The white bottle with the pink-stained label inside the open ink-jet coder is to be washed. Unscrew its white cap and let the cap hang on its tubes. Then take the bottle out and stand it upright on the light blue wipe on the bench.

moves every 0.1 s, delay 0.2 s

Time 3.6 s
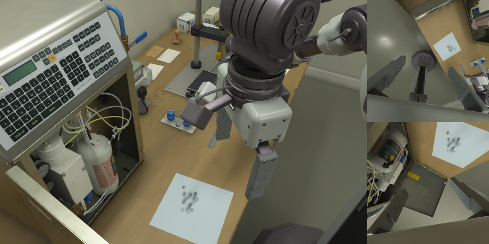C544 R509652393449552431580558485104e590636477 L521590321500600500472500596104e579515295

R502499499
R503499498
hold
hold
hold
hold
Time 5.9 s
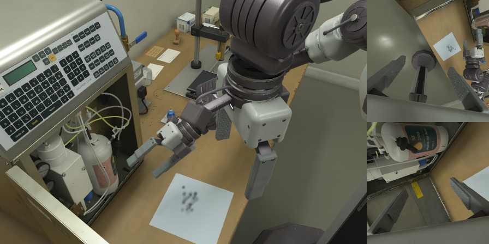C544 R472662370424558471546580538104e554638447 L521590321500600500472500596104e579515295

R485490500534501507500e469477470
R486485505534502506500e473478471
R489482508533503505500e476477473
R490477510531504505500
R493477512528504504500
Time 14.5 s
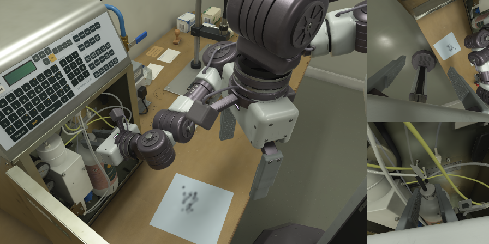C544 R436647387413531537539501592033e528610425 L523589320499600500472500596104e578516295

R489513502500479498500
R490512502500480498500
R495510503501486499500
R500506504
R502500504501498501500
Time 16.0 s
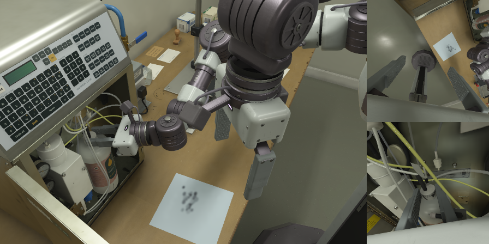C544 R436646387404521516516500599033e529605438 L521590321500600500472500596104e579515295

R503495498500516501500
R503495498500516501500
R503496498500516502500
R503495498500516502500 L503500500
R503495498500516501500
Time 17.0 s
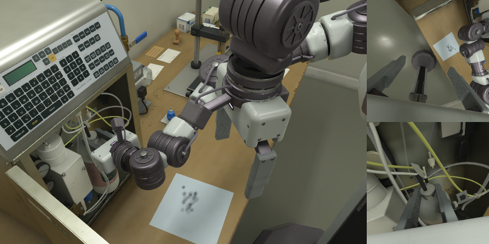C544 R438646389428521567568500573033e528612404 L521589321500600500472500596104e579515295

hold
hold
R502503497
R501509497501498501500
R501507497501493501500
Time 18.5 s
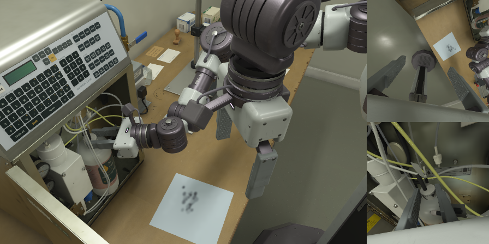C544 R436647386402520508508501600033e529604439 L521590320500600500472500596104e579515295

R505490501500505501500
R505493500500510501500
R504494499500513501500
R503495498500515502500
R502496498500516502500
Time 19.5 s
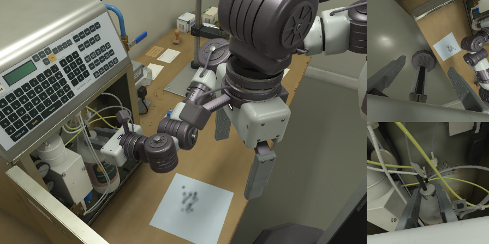C544 R437646389416521549551500586033e527610418 L521590321500600500472500596104e579515294

R504496498500515501500
R503496498500512501500
R503497498500509501500
R503503498
R502508497501500501500
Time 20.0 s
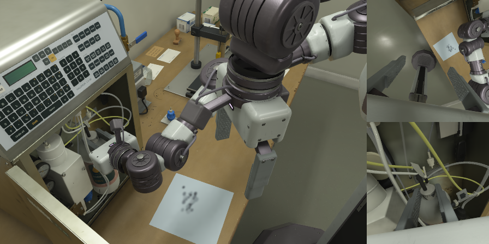C544 R438646389431521569571501571033e529612401 L521590321500600500472500596104e579515295

R501508497501494500500
R500504497501487499500
R498503498500477499500
R497503498500470499500
R499503497500466499500
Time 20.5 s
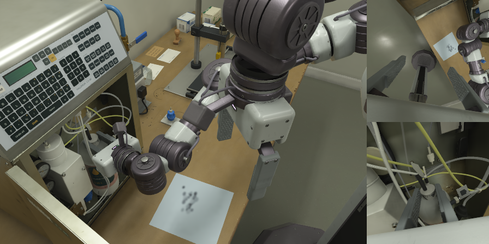C544 R438647388420519557558501582033e528612411 L522590320500600500472500596104e579515295

R500504496501466499500e505489560
R501504496501471500500e506491546
R502503496501478500500
R502497497501487499500
R502491499
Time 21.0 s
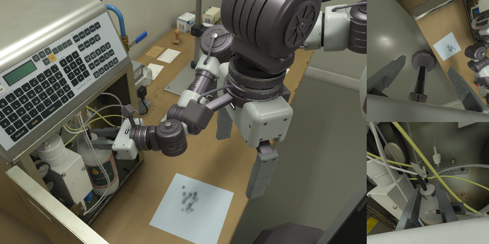C544 R437647386403520511511501599033e529605438 L521590321500600500472500596104e579516295

R503490500500500500500
R504490501500505501500
R505493500500510502500
R504494500500514502500
R503495498500515502500
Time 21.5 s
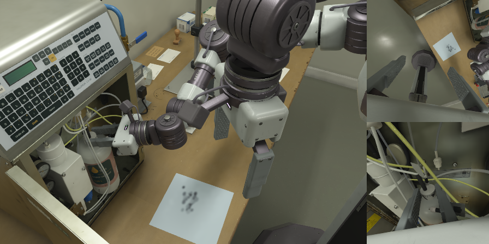C544 R437646388404521516516500599033e529604438 L521590321500600500472500596104e579515295

R502495498500516502500
R502496498500516501500
R503496498501516501500
R504496499501516501500
R504495498500516502500
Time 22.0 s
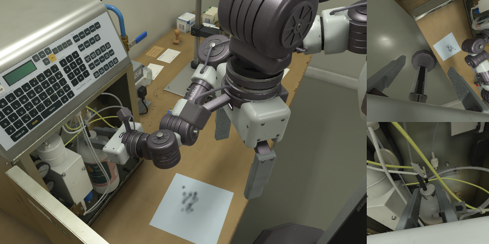C544 R437646388413521544545500589033e527609422 L521590321500600500472500596104e579515295

R504496498500516501500
R504496498500516501500
R504496498501513501500
R504496498501508501500
R503496498501504501500
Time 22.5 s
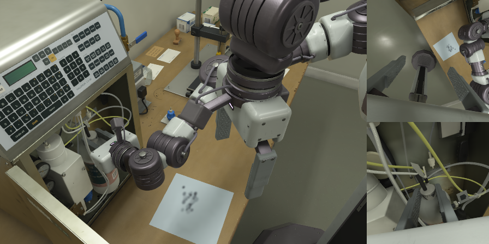C544 R438646389429521567569500573033e528612403 L521590321500600500472500596104e579515295

hold
hold
hold
R501503497
R501509497501498500500
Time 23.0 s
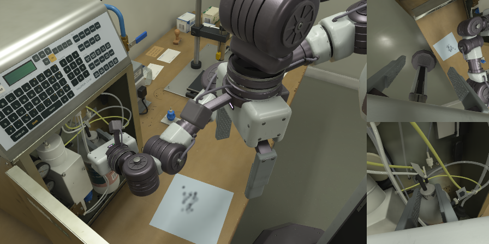C544 R438646389432521570572501570033e529613400 L521590321500600500472500596104e579515295

R501507497501493500500
R500504498501487500500
R498503498500477499500
R497503497500470499500
R498504497500466500500
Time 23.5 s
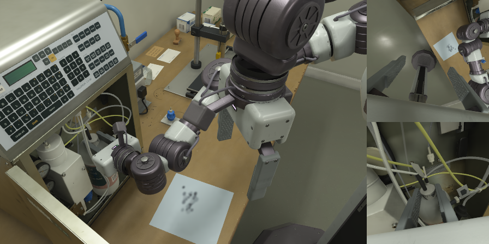C544 R438647388420520557558501581033e528612411 L522589320500600500472500596104e579515295

R500504496500466500500e504487559
R501504495501471499500
R502503496501478499500
R502497497501487499500
R503491498
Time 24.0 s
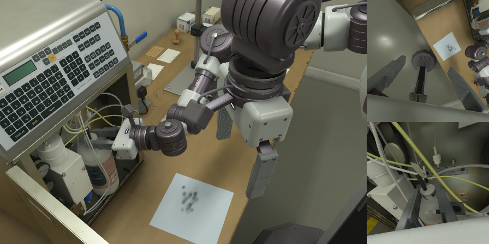C544 R437647386403520511511501599033e529605438 L521590321500600500472500596104e579516295

R503490500500501500500
R504491501500505501500 L505498499
R505494500500510502500
R504494499500514502500
R503495498500515502500 L503500498
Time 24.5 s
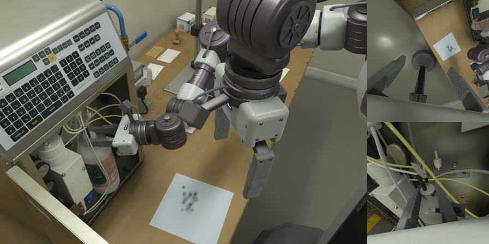C544 R437646387404521516516500599033e529604438 L521589321500600500472500596104e579515294

R502495499501516501500 L502500499
R503496499501516501500
R504496498500516501500
R504496498500516502500
R504495498500516502500
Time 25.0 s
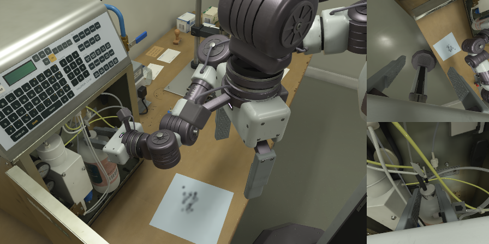C544 R437646388413521544545500589033e527609422 L521590321500600500472500596104e579515295

R504495498501516501500
R503496499501516501500
R503496498500513501500
R504497498500508501500
R503503498501504501500
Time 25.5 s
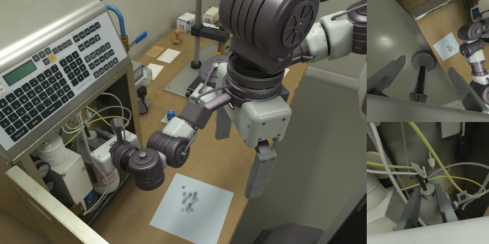C544 R437646389429521567569501573033e528612403 L521589321500600500472500596104e579515295

R502509498501500501500
R501507497501493500500 L502500499
R500504498501487499500
R498504498500478499500
R497504497500470499500
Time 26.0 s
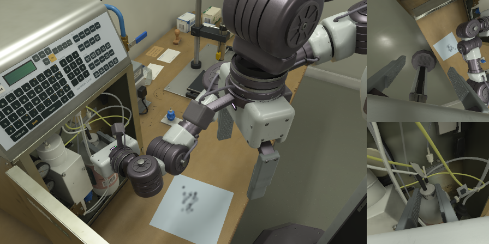C544 R438647388425519563565501576033e528613405 L522589320500600500472500596104e579515295

R498504497500466499500
R499504497501466499500e504486559
R501505496501471500500e506490545
R502504496501478500500
R502498497501487499500
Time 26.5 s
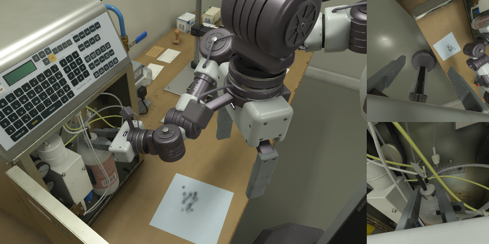C544 R437647387403520517517501598033e528605435 L522589321500600500472500596104e579516295

R502492499
R503490500500500500500
R504491500500505501500
R505493500500510502500 L506498499
R504494499501514502500
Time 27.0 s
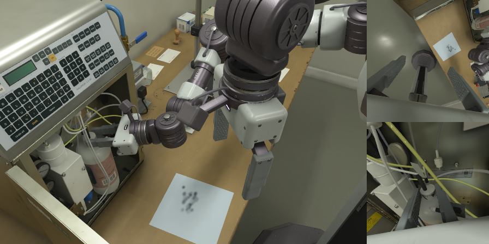C544 R436646387403522511511501599033e529604440 L520590321500600500472500596104e579515295

R503495498501515502500
R502496498500516501500
R503496499500516501500 L502500499
R504496499500516502500
R504495499500516502500
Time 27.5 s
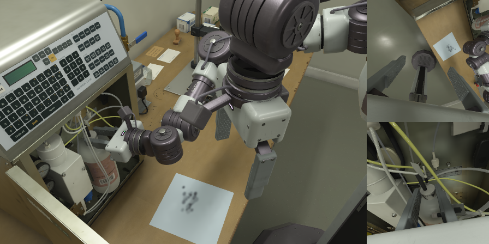C544 R437646388411521541542500591033e527608426 L521590321500600500472500596104e579515295

R503495498500516501500
R503495498501516501500
R504496498501516501500
R504496498501513501500
R504496498500509501500
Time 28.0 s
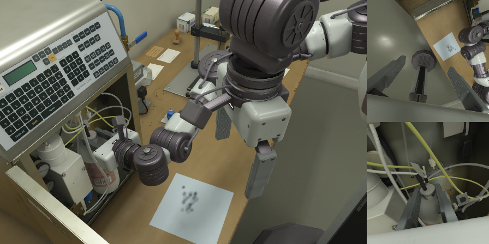C544 R437646389426521564565500576033e528612407 L521590321500600500472500596104e579515295

hold
hold
hold
R501503497
R501509497501499501500
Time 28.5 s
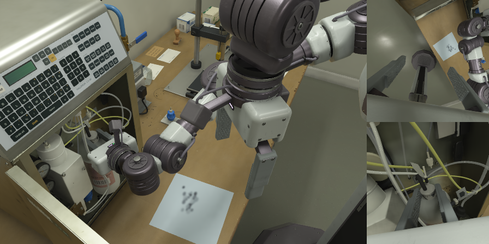C544 R438646389431521570571501570033e529612401 L521590321500600500472500596104e579515295

R501508497501494501500
R501507496501486499500
R499507496501477499500
R498504497501470499500
R498504498500466499500
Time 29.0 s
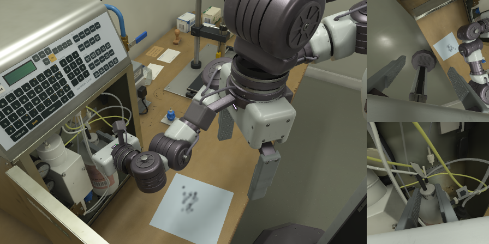C544 R438647388420519556558501582033e528612411 L522590320500600500472500596104e579516295

R500504497501466499500e504487559
R501504496501471499500
R501503496501478500500 L501500498
R502497497501488500500
R502491499
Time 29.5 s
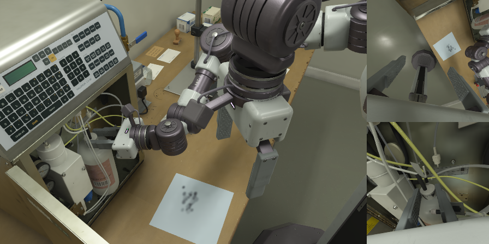C544 R437647386403520510511501599033e529604438 L521590321500600500472500596104e579516295

R502490500500501500500
R504491501500505501500
R505493500501509502500
R504494499501513502500
R503495498500516502500
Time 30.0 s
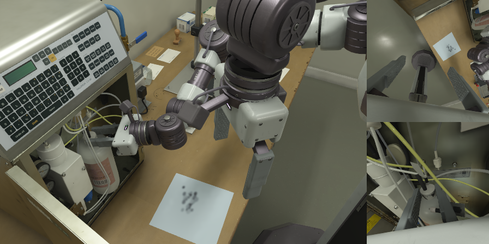C544 R437646387404521516516500599033e529604438 L521590321500600500472500596104e579515294

R502495498500516501500
R502496499500516501500 L502500499
R503496499500516501500
R504495498501516502500
R504495498501516502500
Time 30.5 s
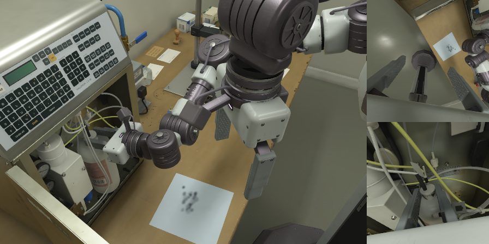C544 R437646388413521544545500589033e527609422 L521590321500600500472500596104e579515294

R504496498500516501500
R504496498500516501500
R504496498501513501500
R503495498501509501500
R503496498
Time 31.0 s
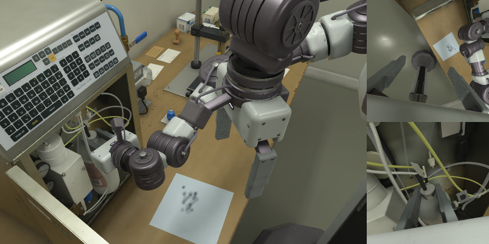C544 R438646389430521568570500572033e528612403 L521590321500600500472500596104e579515295

hold
hold
hold
R501503497
R501509497501499501500
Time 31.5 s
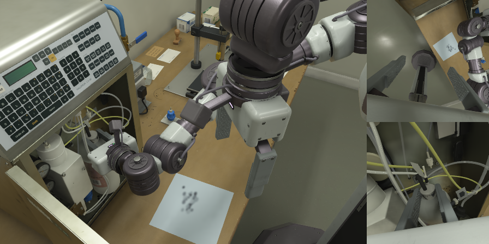C544 R438646389431521570571501570033e529612400 L521589321500600500472500596104e579515295

R501507497501493500500
R501507496501486499500
R500507497501483499500 L499501500
R500507497501482499500
R501507496501482499500
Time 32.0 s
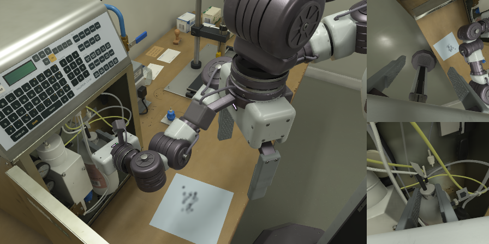C544 R437646389420519556558502582033e528612410 L522590321500600500472500596104e578516295

R502507495501482499500
R503507496501482498500
R503507496501482498500
R503507495501482498500
R503507495502482498500e505498526
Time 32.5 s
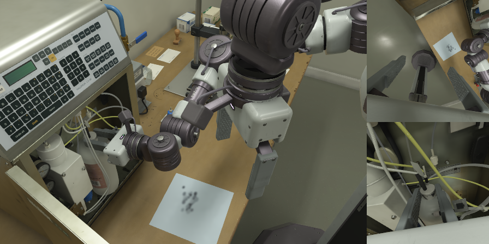C544 R436646388407519532533502594033e527607428 L521590321500600500472500596104e578516295

R503507495502482498500
R504506496502483498500
R504500497502488499500
R504494498
R504493499501501499500
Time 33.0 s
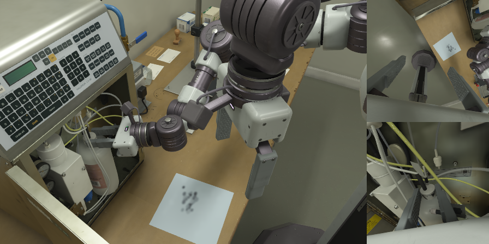C544 R436646386402519508508501600033e529603440 L521590321500600500472500596104e579516295

R504494500500505500500 L504498499
R505495499500510501500
R504496499501514501500
R503497499501516501500
R503497498501515501500
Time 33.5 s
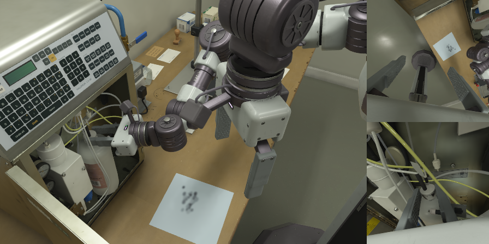C544 R437645388405521522522501598033e528605435 L521589321500600500472500596104e579515294

R503497498501516501500 L502501499
R503498498501516501500
R504498498501516501500
R504497498500517501500
R504497498500517501500 L503499499
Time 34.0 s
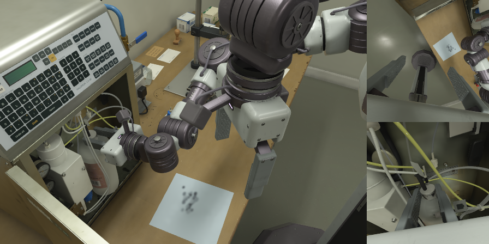C544 R437645389415521549550500587033e527609419 L521590321500600500472500596104e579515294

R504497498501516501500
R504497498501512501500
R504497498501508500500
R503497498501504500500
hold
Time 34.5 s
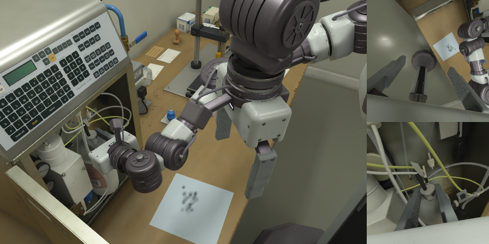C544 R438645389431521569571500570033e528612402 L521589321500600500472500596104e579515295

hold
R501494496500495501500
R501490496500489501500
R501485497501487501500
R502482497501486501500
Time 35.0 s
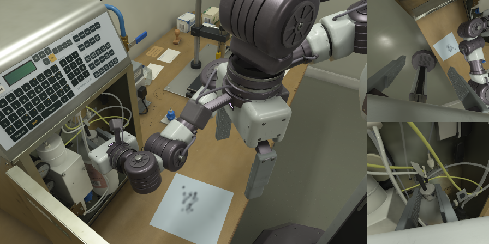C544 R438644389427521565566501575033e527611407 L521590321500600500472500596104e579515295

R503481495501486501500
R503479495501487501500
R503478495501491502500
R502478496502495503500
R498482497503497505500
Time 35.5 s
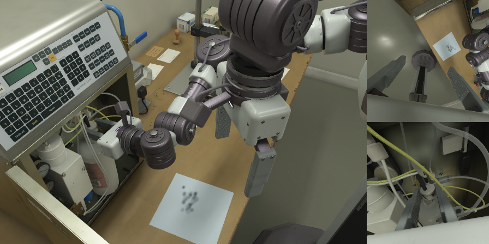C544 R438637391416521550551501586033e526605423 L521589321500600500472500596104e579515294

R495487499504498507500
R493491500505498508500
R494495499504498507500
R497500497
R499505495
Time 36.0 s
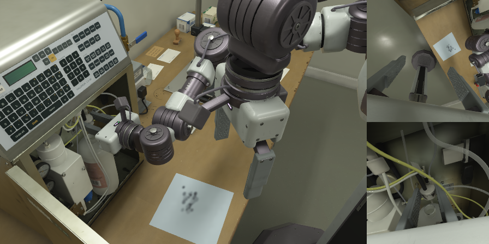C544 R435635393414511550550500587033e525601422 L521590321500600500472500596104e579515294

R500510494
R500512494501498501500
R501510494
R502505494 L502500498
R501504494
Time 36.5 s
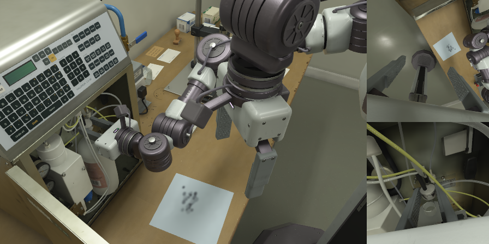C544 R434639393414509550550500586033e525604419 L521589321500600500472500596104e579515295

R501503494500498500511
R501503494
hold
hold
R501499500
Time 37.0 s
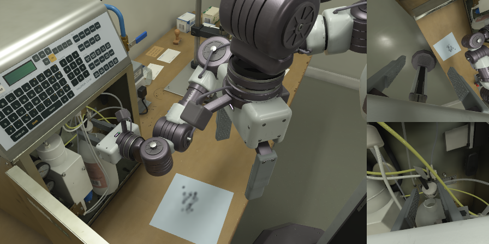C544 R434641391414508550550500587045e525605418 L521590320500600500472500596104e579515295

R502498499499499499500
R505498497499499498500
R513498492498499496500
R520499488498500495496
R521501487498500495500
